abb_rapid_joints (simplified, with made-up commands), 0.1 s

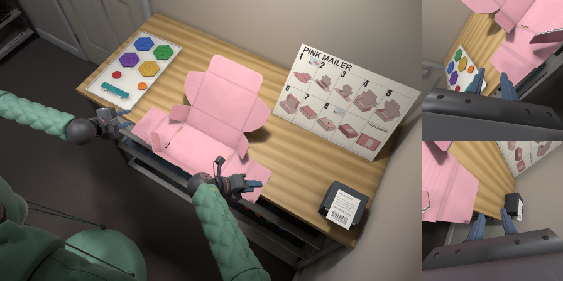R joints 41 75 -85 120 -4 -80 32, 601 -551 99, 62 -58 -53, 34 -41 85, 34. L joints 29 32 -77 123 -18 -81 15, 588 -11 97, 82 -9 -57, -55 -44 -72, 35. Torso joints 916. Base. Camera 216 -646 1095, 40 28 -87, 54 -84 -2
T_ROB_R: MoveAbsJ [41.3,74.8,-85.4,119.8,-4.2,-80.2,32.3], v10, fine, tool0;
T_ROB_R: g_MoveTo 34.3;
T_ROB_L: MoveAbsJ [29.0,32.2,-76.5,122.5,-18.0,-80.7,15.3], v10, fine, tool0;
T_ROB_L: g_MoveTo 34.5;
Set_torso [915.5];
Set_base [0.0,0.0,0.0];

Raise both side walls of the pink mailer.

T_ROB_R: MoveAbsJ [37.0,75.4,-92.3,118.1,-28.7,-79.4,40.8], v300, fine, tool0;
T_ROB_R: g_MoveTo 32.8;
T_ROB_L: MoveAbsJ [27.8,31.7,-84.1,119.6,-36.9,-82.6,14.3], v400, fine, tool0;
T_ROB_L: g_MoveTo 33.1;
Set_base [0.0,0.1,0.0];
